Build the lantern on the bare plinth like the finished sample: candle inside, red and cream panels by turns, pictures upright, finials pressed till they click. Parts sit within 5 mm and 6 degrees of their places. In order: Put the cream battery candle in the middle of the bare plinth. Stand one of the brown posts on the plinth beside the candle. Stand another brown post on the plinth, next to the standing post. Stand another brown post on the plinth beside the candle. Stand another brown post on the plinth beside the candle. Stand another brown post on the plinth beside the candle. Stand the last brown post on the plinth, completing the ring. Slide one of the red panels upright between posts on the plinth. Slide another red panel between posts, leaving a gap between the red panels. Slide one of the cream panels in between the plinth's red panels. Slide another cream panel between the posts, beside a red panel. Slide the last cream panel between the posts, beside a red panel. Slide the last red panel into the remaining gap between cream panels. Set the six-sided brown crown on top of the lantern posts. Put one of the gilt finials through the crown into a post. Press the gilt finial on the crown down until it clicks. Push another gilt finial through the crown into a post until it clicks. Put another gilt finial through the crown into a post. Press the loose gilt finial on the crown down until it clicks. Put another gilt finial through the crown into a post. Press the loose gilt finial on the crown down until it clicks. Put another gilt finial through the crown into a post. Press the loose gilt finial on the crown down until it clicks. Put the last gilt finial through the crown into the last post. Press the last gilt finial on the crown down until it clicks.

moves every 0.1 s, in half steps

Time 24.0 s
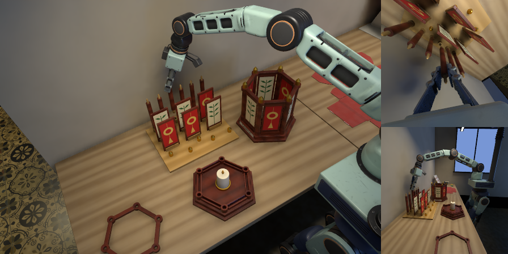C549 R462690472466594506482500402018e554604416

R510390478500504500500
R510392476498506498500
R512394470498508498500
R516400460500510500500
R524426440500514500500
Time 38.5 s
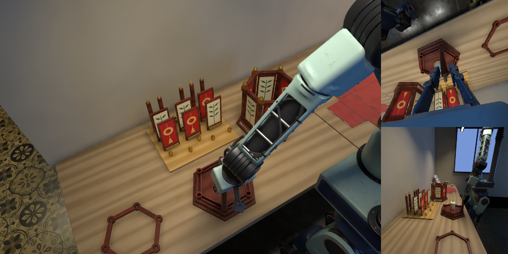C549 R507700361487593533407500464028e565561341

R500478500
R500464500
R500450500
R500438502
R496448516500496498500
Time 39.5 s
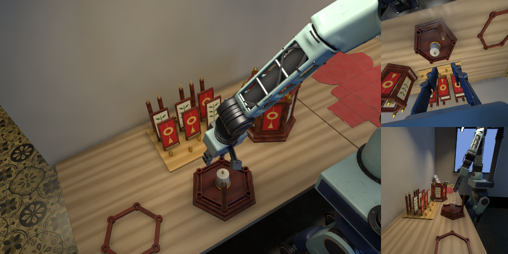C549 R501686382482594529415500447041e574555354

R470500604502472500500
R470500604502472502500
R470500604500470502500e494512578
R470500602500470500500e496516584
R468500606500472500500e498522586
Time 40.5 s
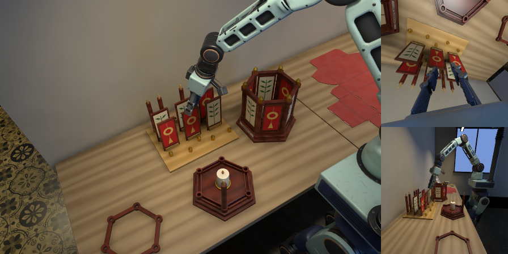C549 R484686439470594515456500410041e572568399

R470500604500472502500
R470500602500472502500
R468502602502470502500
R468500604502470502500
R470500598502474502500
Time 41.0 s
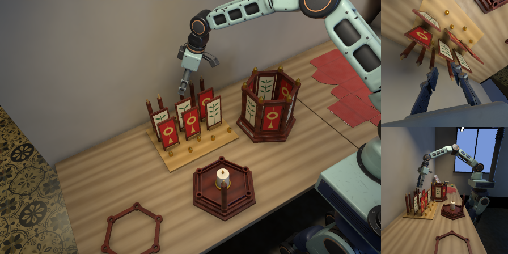C549 R476686467467594506482499402041e572588420

R474502586502476502500
R480508562502482502500
R488514536502492502500
R494512514
R498504504502500500500
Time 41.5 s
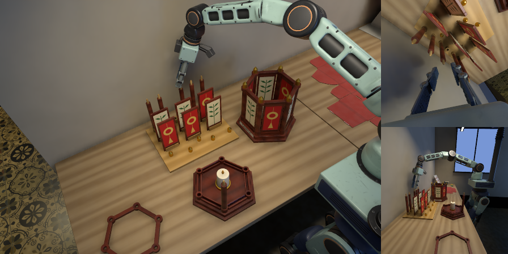C549 R473689479466594502493500400041e566605426

hold
hold
R500510502
R500526502
R498542500
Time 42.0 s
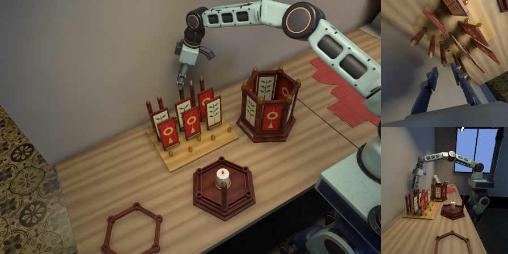C549 R473692479466594502493500400041e566607426

R498552500
R500554500
R500548500
R500536500
R500524500
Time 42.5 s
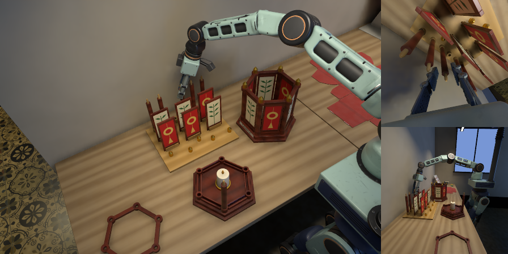C549 R473705479466594502493500400041e564613428

R500514500
hold
hold
R500498500500500500472
hold
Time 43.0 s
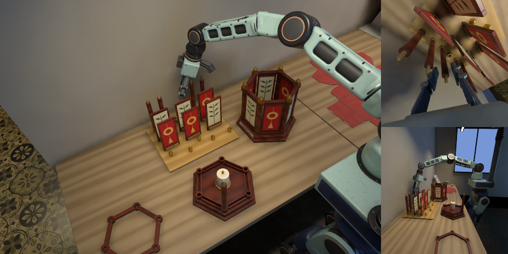C549 R473706479466594502493500400036e564614428

hold
hold
hold
hold
hold
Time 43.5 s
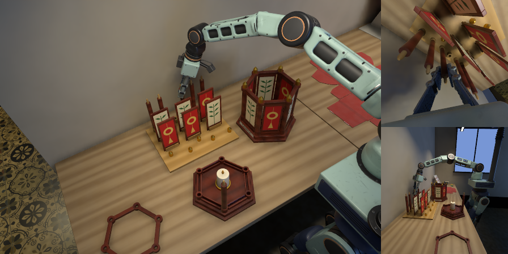C549 R473706479466594502493500400018e564614428

R500500500500500500490
hold
hold
hold
hold
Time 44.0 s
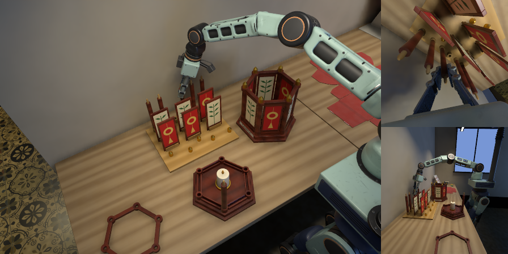C549 R473706479466594502493500400018e564614428

R500482500
R500464500
R502446498
R504434494500498500500
R508416488500496500500
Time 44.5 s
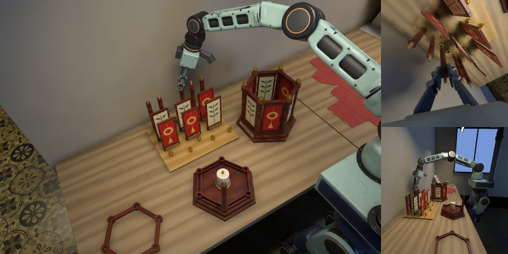C549 R473693478466594503493500400018e566607427

R510402482500494500500
R510392480500494500500
R512394476498492500500
R514398472498490500500e524452486
R518404466498488498500e528454484
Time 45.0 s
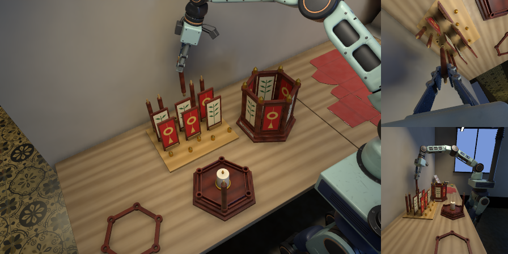C549 R476667473465594500500500400018e572591422

R528422450500484498500
R536450432500478500500
R546480416498472500500
R550500406498468498500
R552516404498466498500
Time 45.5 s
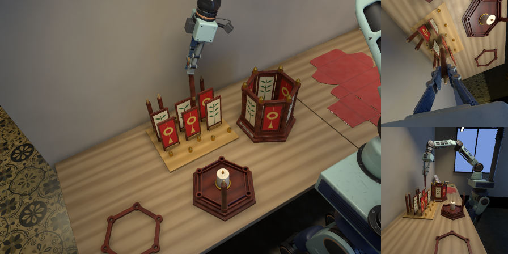C549 R488656451467594492525501403018e586574416

R552524404498466498500
R550528406498468498500
R550530404498468498500
R550530406500468498500e540480486
R552532408500468500500e536484488
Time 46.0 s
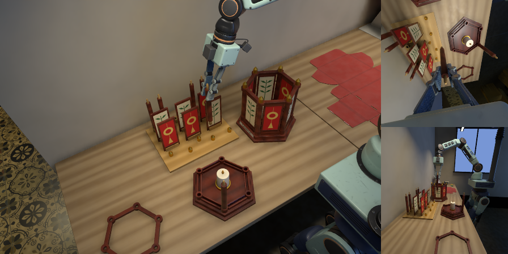C549 R500663427470594484550501413018e598565411

R550534410498470500500
R550534408498470498500
R550534406498468498500
R550534408498468498500
R552536410500468498500
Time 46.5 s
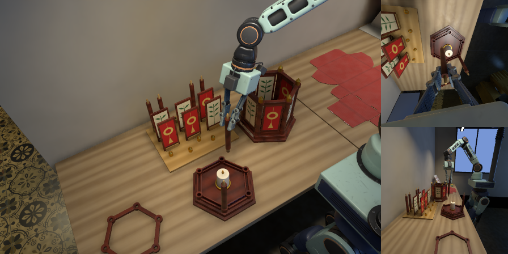C549 R515673400477594475575501434018e605561406

R550540412500470498500
R548548412498472498500
R544554418498472500500
R540556428500474500500
R534556438500478500500
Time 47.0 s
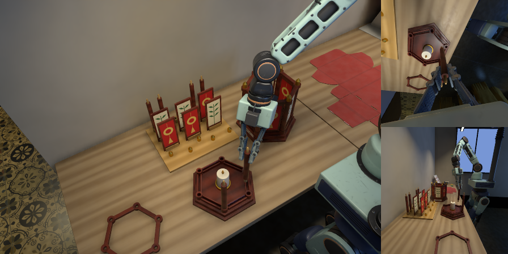C549 R527687377485594470589501455018e603561406

R520546462500488500500
R510536484
R504520496500498498500
hold
R498500500500500500500
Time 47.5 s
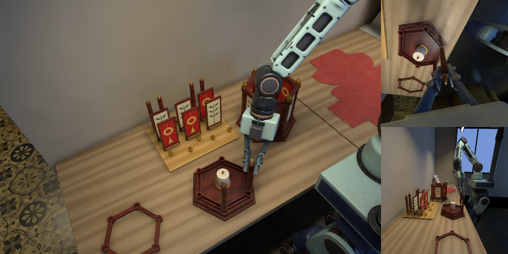C549 R529693374487594470591500459018e598564408

hold
hold
R500502498498500502500
R500506496498500504500
R500510496
